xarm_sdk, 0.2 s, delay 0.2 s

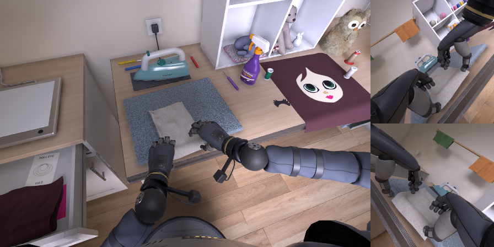R 436 -73 801, 35 29 -89, 68 57 46, 44, tips 15 17 124, 21 76 126, 4 76 125, -12 77 122, -27 79 109. L 389 27 800, 49 -7 -87, -86 12 -49, 43, tips 14 -18 125, 21 -76 125, 4 -76 126, -13 -76 122, -27 -78 109. Base. Head -4 55. Camera 122 -5 1362, 57 -4 -82, -7 -100 0
right.set_servo_cartesian([435.7, -72.7, 800.7, 152.7, 0.0, 129.7])
right.set_gripper_position(390)
right.move_thumb(15.0, 17.4, 124.3)
right.move_index(21.2, 76.4, 125.7)
right.move_middle(4.1, 76.5, 125.5)
right.move_ring(-12.4, 76.9, 121.5)
right.move_little(-27.0, 78.7, 109.3)
left.set_servo_cartesian([388.6, 26.9, 800.0, -150.5, -0.2, -98.1])
left.set_gripper_position(384)
left.move_thumb(14.4, -17.6, 124.8)
left.move_index(21.0, -76.1, 125.4)
left.move_middle(3.7, -75.9, 125.7)
left.move_ring(-12.8, -76.3, 121.7)
left.move_little(-27.1, -78.2, 109.0)
base.move(0.0, 0.0, 0.0)
head.move(-4.0, 55.0)

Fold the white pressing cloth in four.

right.set_servo_cartesian([422.9, -73.5, 783.3, 152.0, 0.0, 130.2])
right.set_gripper_position(391)
right.move_thumb(15.2, 17.7, 124.3)
right.move_index(21.2, 75.8, 125.7)
right.move_middle(4.1, 76.5, 125.4)
right.move_ring(-12.4, 77.0, 121.5)
right.move_little(-27.0, 78.2, 109.3)
left.set_servo_cartesian([393.8, 23.0, 783.7, -152.0, -0.3, -98.1])
left.set_gripper_position(387)
left.move_thumb(14.5, -17.3, 124.8)
left.move_index(20.9, -75.8, 125.4)
left.move_middle(3.8, -76.0, 125.6)
left.move_ring(-12.8, -76.2, 121.7)
left.move_little(-27.1, -78.4, 109.0)
head.move(-4.1, 55.0)
